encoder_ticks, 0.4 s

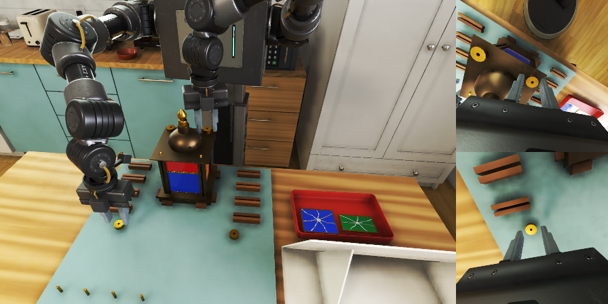R joints 97 3 -126 59 -62 24 -36, 641 -129 50, 0 0 -100, -10 100 0, 36. L joints 123 6 -112 121 -58 20 46, 402 51 195, 0 0 -100, -38 92 0, 32. Torso joints 780. Base. Camera 1005 224 610, -77 -14 -63, -19 98 1
3156,2080,619,2718,1339,2319,1639,36,3449,2114,773,3420,1392,2272,2575,32,780,0,0,2048

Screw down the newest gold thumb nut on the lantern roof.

3155,2080,618,2718,1339,2319,1639,36,3430,2120,796,3421,1363,2266,3161,32,780,0,0,2048
